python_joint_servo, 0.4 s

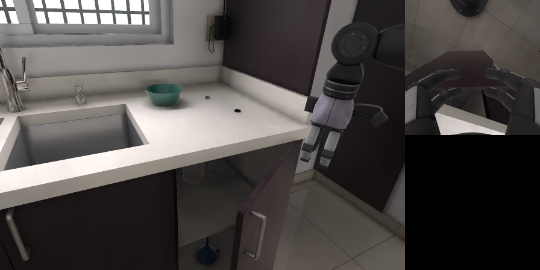R joints 14 2 17 0 -88 -89, 544 -122 973, 4 -1 -100, 26 97 0, 39, tips 18 -28 130, 18 28 131, -18 28 131, -18 -28 130. Torso joints 889. Camera 636 417 1260, 29 -85 -44, -94 -33 3
arm.servo_j([0.242, 0.002, 0.017, 0.001, -1.530, -1.549])
arm.gripper.move(0.039)
arm.move_thumb(0.018, -0.028, 0.130)
arm.move_index(0.018, 0.028, 0.131)
arm.move_middle(-0.018, 0.028, 0.131)
arm.move_ring(-0.018, -0.028, 0.130)
torso.move(0.889)

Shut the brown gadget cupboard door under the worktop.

arm.gripper.move(0.040)
arm.move_thumb(0.018, -0.028, 0.131)
arm.move_ring(-0.018, -0.029, 0.131)
torso.move(0.857)
